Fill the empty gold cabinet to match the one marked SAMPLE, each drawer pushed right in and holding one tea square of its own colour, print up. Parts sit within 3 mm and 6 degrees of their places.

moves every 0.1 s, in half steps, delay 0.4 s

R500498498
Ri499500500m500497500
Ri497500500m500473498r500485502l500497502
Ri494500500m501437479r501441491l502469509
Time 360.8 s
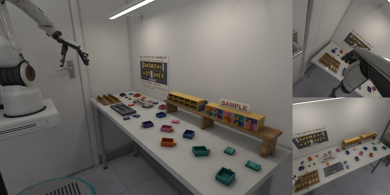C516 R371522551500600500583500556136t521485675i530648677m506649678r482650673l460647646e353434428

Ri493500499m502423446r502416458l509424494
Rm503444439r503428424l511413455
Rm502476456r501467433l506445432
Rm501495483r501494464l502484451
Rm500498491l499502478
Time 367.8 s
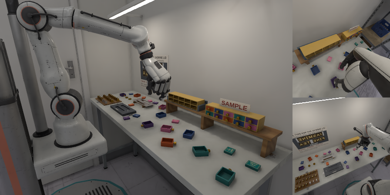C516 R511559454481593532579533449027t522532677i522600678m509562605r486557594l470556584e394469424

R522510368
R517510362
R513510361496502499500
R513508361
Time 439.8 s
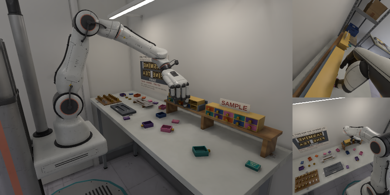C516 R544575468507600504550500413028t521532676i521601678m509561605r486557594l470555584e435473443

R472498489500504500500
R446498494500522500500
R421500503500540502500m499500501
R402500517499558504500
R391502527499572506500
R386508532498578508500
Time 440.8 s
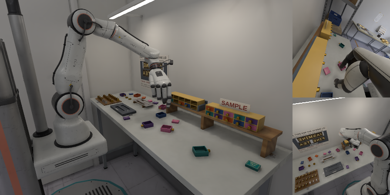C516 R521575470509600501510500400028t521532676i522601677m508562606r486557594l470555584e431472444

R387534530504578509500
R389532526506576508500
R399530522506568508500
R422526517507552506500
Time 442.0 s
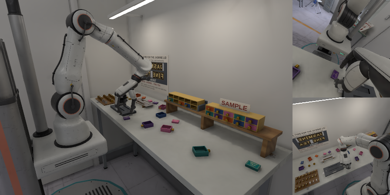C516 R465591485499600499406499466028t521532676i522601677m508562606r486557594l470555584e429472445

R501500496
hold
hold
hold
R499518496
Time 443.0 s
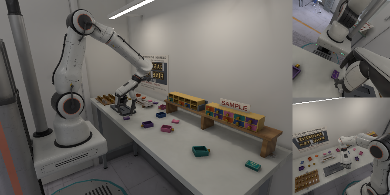C516 R466591484498600500406498466028t521532676i522601677m508562606r486557594l470555584e430472446

Rt500504501i499497501
Rt500509500i499491500
Rt500501500i500498500
Rt500507499i500493499m500500497r500500498l500500498
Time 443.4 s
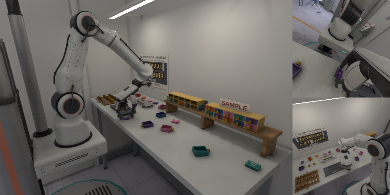C516 R466598484499600499406499466027t522533676i522601677m508562606r486557594l470555584e432473447

Rt501508499i501493499m501500495r500500496l501500496
Rr500500496
Rm500500495r500500496l501501496
Rt500508499i500495499m500500495r500500496l501501496
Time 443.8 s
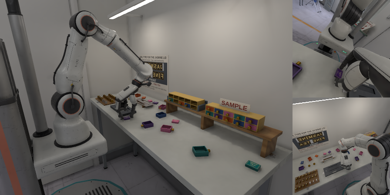C516 R466598484499600500406499466022t521536677i521596678m508561605r486557594l470555584e432473447

Rr500500496
Ri500494499m500500496r499501496l500501497
Rm500500496r499501496l500501497
R498498498
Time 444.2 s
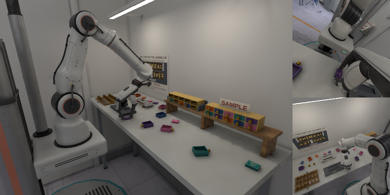C516 R466598484499600500406499466019t521537677i522594678m509561600r486557590l470556580e432473447

R500486498t501508498m500501497r500501497l500501498
R515472487
R536466469m500502498r500502498l500501498
R561470450500498500500
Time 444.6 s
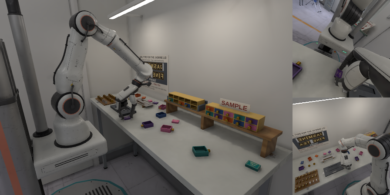C516 R466598484499600500406499466019t521538677i522593678m509562594r486558584l470557576e432473447

R585478433498498498500
R595488423498498498500t500507499i501493498r499502499
R595494423
R580498436497498497500
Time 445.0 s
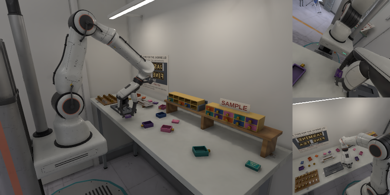C516 R469593480498600500406499466018t521539676i521594678m509563591r486559582l469559574e431472445

R555500455
R530500476497498497500
R510498490
hold
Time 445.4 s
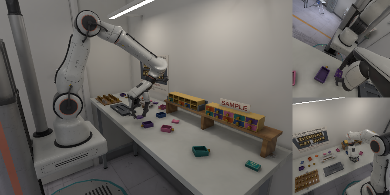C516 R489590465499600501407499464019t521538677i521594678m509564590r485561580l469559573e438474442

hold
hold
R502502490498498498500
R506506483
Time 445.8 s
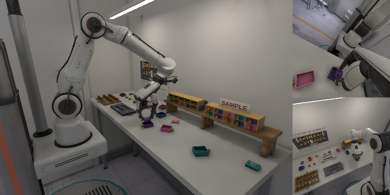C516 R497590459499600500407499463019t521538677i521594678m509564590r485561580l469559573e443476442

R504510484500500498500
R502510490
R499508496
R500508498t500506499i500495499
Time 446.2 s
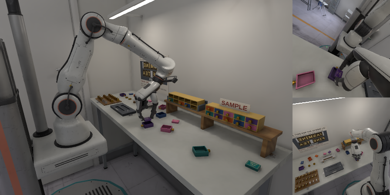C516 R497590458500600499407500462019t521538677i521594678m509564590r485561580l469559573e442476442

R500506500t500502500i500498500
R502502500t500499500i500501500
Rt500499500i500501500
Rt500498500i500502500
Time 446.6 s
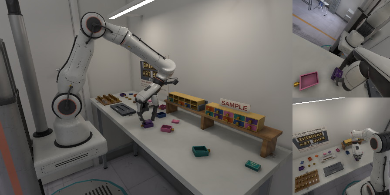C516 R498593456501600499407501463019t521538677i521594678m509564590r485561580l469559573e443476441

R498498500t500498500i500502500
R498496500t500494500i500506500m500499502r500499502l500499502
Ri500506500m500497505r500497505l501498505
Rm500500508r500499504l500498504
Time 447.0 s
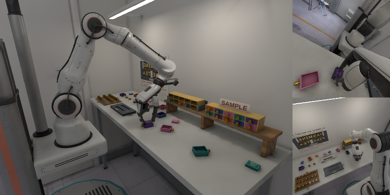C516 R498594456501600499407501462021t521537677i521595678m509564590r485561580l469559573e444476442

Rm499500509r501496506l501498508
Rm499500509r501497505
R500498498500498500500m500498505r500497505l501499505
R498490498500490500500m500500503r500500503l501500503
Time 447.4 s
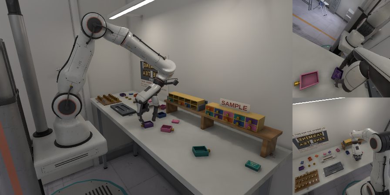C516 R498593456501600499407501462027t521533677i521599678m509563591r485560582l469558574e444476442

R496482499500478500500m500501502r500500502
R492484498498454498500r500501502
R490490498497432497500r500501502
R488496497497420497500m500500501
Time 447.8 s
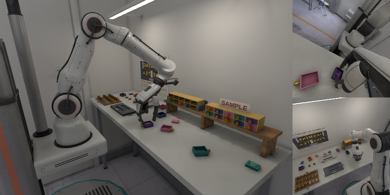C516 R498593456501600499408501462030t521530677i521603678m509561603r486556590l469556582e444476442

R489500495495414497500r500501502
R487500495495412497500
R487500495497412497500
R489500493497412495500
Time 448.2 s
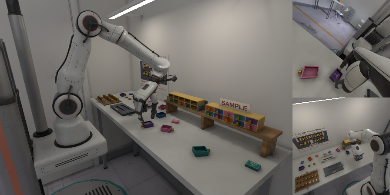C516 R498590456502600500421501439030t521530677i521603678m509562605r486556592l470556584e437474442

R489504493499416496500
R491514496499434496500
R493524496499452496500
R497528497500474498500
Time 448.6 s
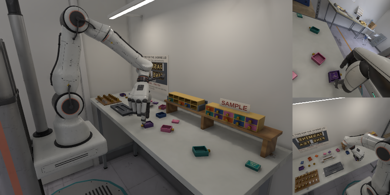C516 R495591455504600500483501401030t521530677i521603678m509562605r486557594l470556584e423469438

R498526498500492498500t501504500i500497500
R500516500t501510500i500491500
R498504500500500500500t500513500i500488500
Rt500503499i500497499
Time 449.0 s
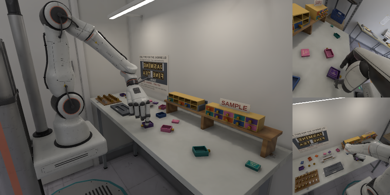C516 R493594454507600502534500406030t521530677i521603678m509562605r486557594l470556584e410468429

Rt500507498i501493498m500500498r500500498l500500499
Rt501513496i502487496m500499495r500500496l500500496
Rt502518496i502483496l501500496
Rm500500495r500500496l501501496
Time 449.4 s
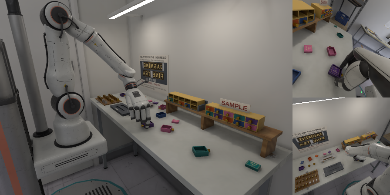C516 R493598454507600502538499408020t522538677i521597679m509562605r486557594l470556584e411468430

Rm500500495r499500496l501501496
Rr499500496
Rm500500496r500501496l500501497
R500498500m500500496r500501496l500501497
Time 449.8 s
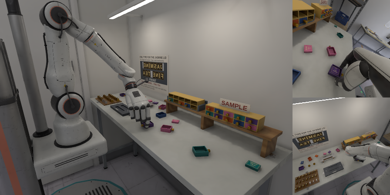C516 R493597454507600502538500408018t521539676i522595678m509561601r486557591l470556581e411468430

R500488500
R504476501m500501496r500501496l500501497
R517456508500498500500
R535440518500496498500
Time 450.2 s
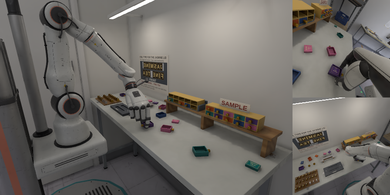C516 R493597454507600502538500408018t522539676i522595678m509561596r486557586l470557577e411468430

R556428533500494498500m500502498r499502498l500501499
R574430543500492498500
R586442548500490498500
R589458549501490496500
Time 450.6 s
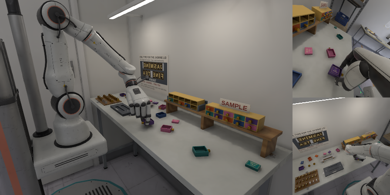C516 R495592455507600503539500408018t522539676i521595678m509562591r486558581l469558573e409468428

R586474548501490496500
R576490544501492496500
R560498534503494495500
R542500524
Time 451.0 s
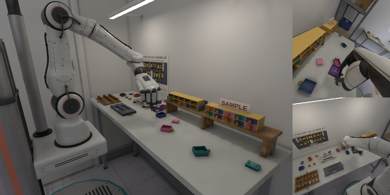C516 R510578464508600503544500410019t522539676i521595678m509564589r486560580l469559572e413468432

R520498513
R505498503
hold
hold
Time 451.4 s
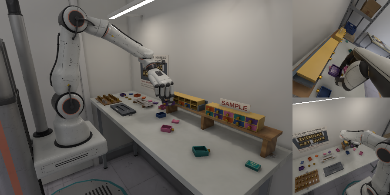C516 R527575473509600504549499413019t522539676i521595678m509564589r486560580l469560572e424470440

R502500500500498498500
R507500504
R509500504500498500500
R513498507
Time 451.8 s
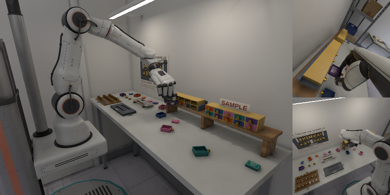C516 R529574475510599505550499413019t522539676i521595678m509564589r486560580l469560572e426470441

R516498510
R518498510
R515500507
R509498504
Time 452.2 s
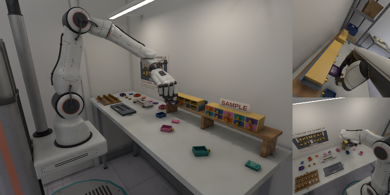C516 R530575476511599505551499414019t522539676i521595678m509564589r486560580l469560572e427471442

R504498501
hold
hold
hold
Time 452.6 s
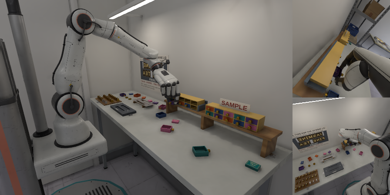C516 R535575478510599505551499414019t522539676i521595678m509564589r486560580l469560572e430472444

R500498500t501508498i501492498
Rt501500500i500499500
Rt500499500i500501500
R498498498t500499500i500502500
R497498497t499498500i500502500
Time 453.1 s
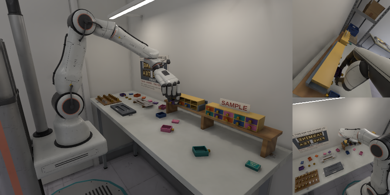C516 R535575479510599505551499414019t522539676i521595678m509564589r486560580l469560572e430472444

R495498497t500498500i500502500
R489498493t500497500i500503500
R482500488t500496500i500502500m500499503r500499502l500499502
R473498482t500497500m500499508r500499505l501497504
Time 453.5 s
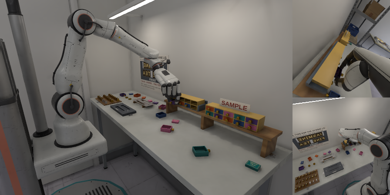C516 R535575479510599505551499414023t522537677i521598678m509564589r486560580l469560572e431472444

R469498481m500499508r500499505l501497508
R476498488m500500509r500498509l501499505
R485500501m500500503l500500503
R485504519m500500503r500499507l500500502
